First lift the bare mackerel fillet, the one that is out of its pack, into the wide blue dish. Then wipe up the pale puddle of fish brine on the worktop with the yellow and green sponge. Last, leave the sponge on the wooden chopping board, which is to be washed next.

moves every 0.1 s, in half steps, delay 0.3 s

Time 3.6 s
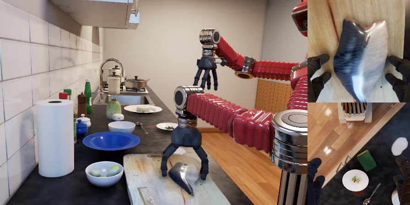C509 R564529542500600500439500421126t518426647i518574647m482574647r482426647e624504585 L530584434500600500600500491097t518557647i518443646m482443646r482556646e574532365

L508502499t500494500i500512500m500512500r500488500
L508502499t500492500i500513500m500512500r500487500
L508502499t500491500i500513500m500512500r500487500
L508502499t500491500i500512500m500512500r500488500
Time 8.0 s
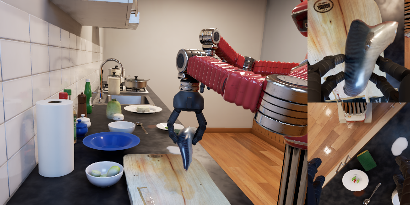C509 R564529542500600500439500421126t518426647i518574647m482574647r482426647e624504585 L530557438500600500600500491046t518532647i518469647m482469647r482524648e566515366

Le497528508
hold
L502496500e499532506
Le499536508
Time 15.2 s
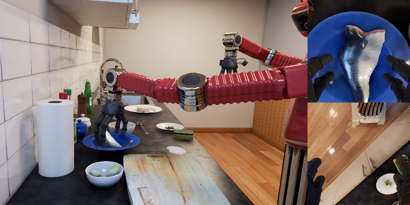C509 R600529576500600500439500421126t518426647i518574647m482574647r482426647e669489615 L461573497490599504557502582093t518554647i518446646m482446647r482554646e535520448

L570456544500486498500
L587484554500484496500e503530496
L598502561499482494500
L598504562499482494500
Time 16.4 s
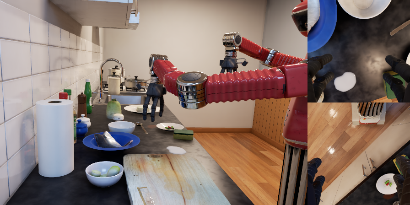C509 R600529576500600500439500421126t518426647i518574647m482574647r482426647e669489615 L512561529496600501528500596093t518554647i518446646m482446647r482554646e535520451

L592504557500484496500
L581504551500486496500e511490543
L561502537501490496500e508486531
L539498523502492498500
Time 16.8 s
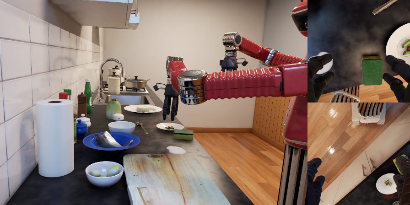C509 R600529576500600500439500421126t518426647i518574647m482574647r482426647e669489615 L529562541498600500517500599093t518554647i518446646m482446647r482554646e537519460

L521498509
hold
hold
hold
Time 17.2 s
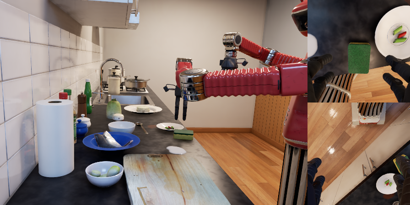C509 R600529576500600500439500421126t518426647i518574647m482574647r482426647e669489615 L538563547500600500511500599093t518554647i518446646m482446647r482554646e539517465

L504504498t500497500i500504500m500503500r500496500
L508516497t500498500
L515534494500502500500t500494501i500510501m500509501r500490501
L521550491t500499500i500501500m500502500r500499500
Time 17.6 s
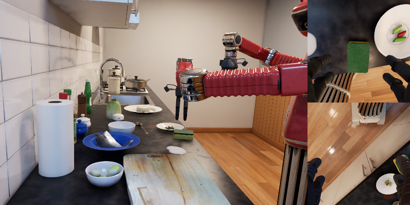C509 R600529576500600500439500421126t518426647i518574647m482574647r482426647e669489615 L538564546500600500511500599089t518553647i518447646m482447647r482553646e539518465

L521562491i500503500m500503500r500497500
L517564492t500501500i500497500m500498500r500503500
L512556497500502500500m500498500r500502500
L506546497t500499500
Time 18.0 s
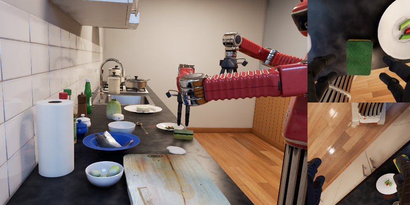C509 R600529576500600500439500421126t518426647i518574647m482574647r482426647e669489615 L541574545500600500512500599083t518551647i518452647m482451647r482548647e539523464

L502534500
L502524498
L502510500
hold
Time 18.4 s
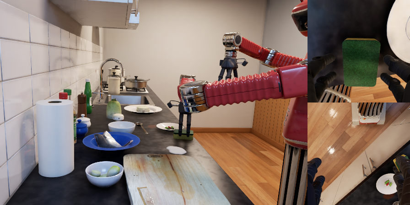C509 R600529576500600500439500421126t518426647i518574647m482574647r482426647e669489615 L543585545500600500513500599084t518550647i518450647m482450647r482550647e540528463

hold
hold
Lt500496500i500503500m500503500r500497500
Lt500492500i500506500m500506500r500494500
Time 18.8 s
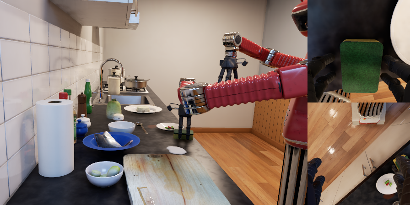C509 R600529576500600500439500421126t518426647i518574647m482574647r482426647e669489615 L543586545500600500513500599084t518550647i518450647m482450647r482550647e540529463

Lt500490500i500510500m500509500r500490500
Lt500491500i500511500m500510500r500489500
Li500511500m500511500r500489500
Lt500495500i500510500m500511500r500494500
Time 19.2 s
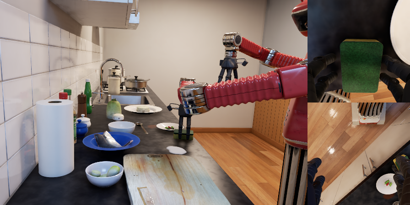C509 R600529576500600500439500421126t518426647i518574647m482574647r482426647e669489615 L543586545500600500513500599068t518541647i518457647m482457647r482543647e540529463

Lt500495500i500505500m500505500r500495500
Lt500495500i500505500m500505500r500495500
Lt500494499i500505499m500505499
Lr500495499
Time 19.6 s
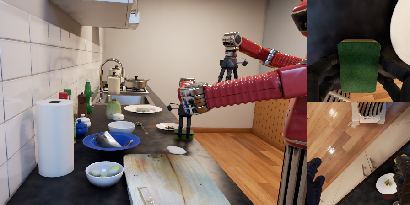C509 R600529576500600500439500421126t518426647i518574647m482574647r482426647e669489615 L543586545500600500513500599057t518537647i518464647m482464647r482537647e540529463

Li500506499m500506499r500494499
Lt500491498i500514497m500513497r500486497
Lt500485497i500521495m500521495r500479495
Lt500484496i500522494m500522494r500479494
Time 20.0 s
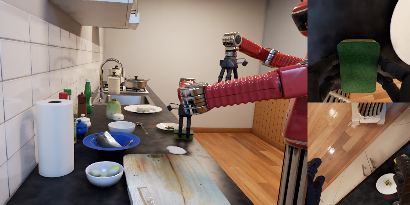C509 R600529576500600500439500421126t518426647i518574647m482574647r482426647e669489615 L543586545500600500513500599054t518535647i518465647m482466647r482535647e540529463

Lt500486497i500518496r500482496
Lt500491499i500511498m500512498r500488498
Lt500495499i500507499m500507499r500493499
Lt500496500i500505500m500505500r500495500
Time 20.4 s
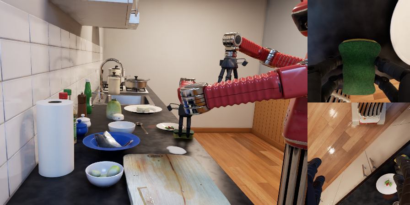C509 R600529576500600500439500421126t518426647i518574647m482574647r482426647e669489615 L543586545500600500513500599034t518526645i518476645m482476645r482525645e540529463

Lt500497500i500504500m500504500r500496500
L502490498t500498500i500503500m500503500r500497500
L502478498i500503499m500503499r500497499
L499464490t500497499i500503499
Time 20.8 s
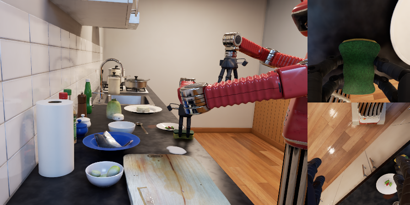C509 R600529576500600500439500421126t518426647i518574647m482574647r482426647e669489615 L543586545500600500513500599039t518528647i518473647m482473647r482528647e540529463

L495450474m500504499r500496499
L494454465t500497499
L493468463i500505499
L497484474m500505499r500496499
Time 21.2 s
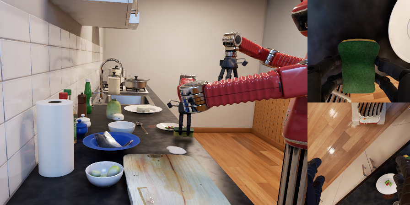C509 R600529576500600500439500421126t518426647i518574647m482574647r482426647e669489615 L542578542500600500513500599044t518529647i518470647m482470647r482530647e539526461

Li500505499
hold
hold
L498498486
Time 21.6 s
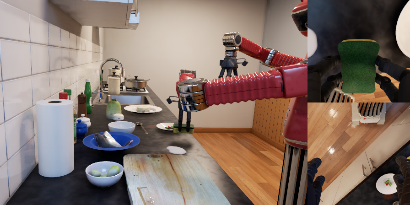C509 R600529576500600500439500421126t518426647i518574647m482574647r482426647e669489615 L541576538500600500513500599045t518530647i518469647m482470647r482531647e537525456

L494498468m500505499
L489500441
L486500419
L482500401
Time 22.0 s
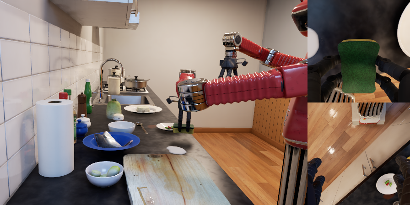C509 R600529576500600500439500421126t518426647i518574647m482574647r482426647e669489615 L540576535500600500513500599045t518530647i518469647m482470647r482532647e537525453

L480504400
L485520423
L492538453
L497544478
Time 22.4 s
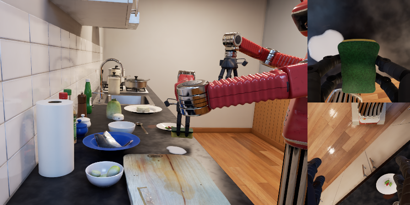C509 R600529576500600500439500421126t518426647i518574647m482574647r482426647e669489615 L536577514500600500513500599045t518530647i518469647m482469647r482532647e535525435

L498542486
L498524480
L496508468
L495500458
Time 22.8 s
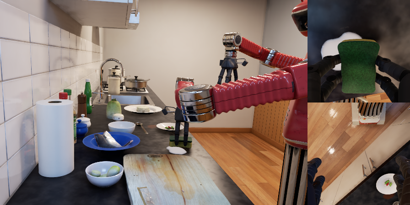C509 R600529576500600500439500421126t518426647i518574647m482574647r482426647e669489615 L535586510500600500513500599045t518530647i518469647m482469647r482532647e536528428

L495500458
L495498458
L495498458
L495498458
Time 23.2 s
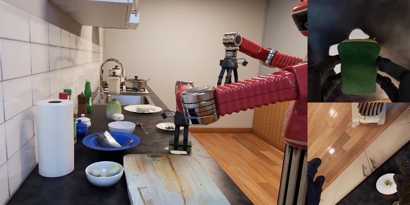C509 R600529576500600500439500421126t518426647i518574647m482574647r482426647e669489615 L534587502500600500513500599045t518530647i518469647m482470647r482532647e537527421

L491498461
L480498472
L472498487
L475500509
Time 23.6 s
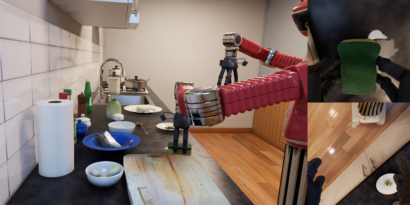C509 R600529576500600500439500421126t518426647i518574647m482574647r482426647e669489615 L532586494500600500513500599045t518530647i518469647m482470647r482532647e538526413

L483498526
L494498535
L501498538r500495500
L505500540
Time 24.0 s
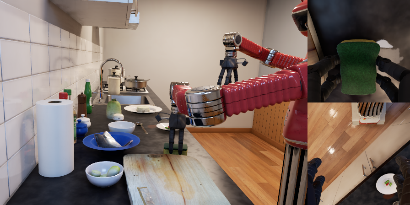C509 R600529576500600500439500421126t518426647i518574647m482574647r482426647e669489615 L528586496500600500513500599045t518530647i518469647m482469647r482532647e538526414

L507498541
L507498539
L505498540
L505496540
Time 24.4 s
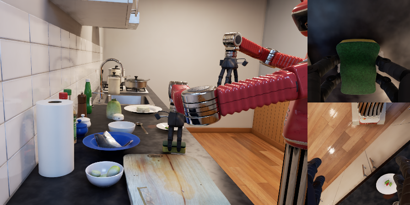C509 R600529576500600500439500421126t518426647i518574647m482574647r482426647e669489615 L528586504500600500513500599045t518530647i518468647m482469647r482532647e536527422

L506488534
L504462520
L500434504
L495424474
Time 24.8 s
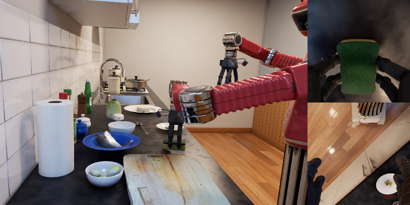C509 R600529576500600500439500421126t518426647i518574647m482574647r482426647e669489615 L529586512500600500513500599045t518530647i518468647m482469647r482532647e536528430

L487432447
L481448426
L480468418
L484484433
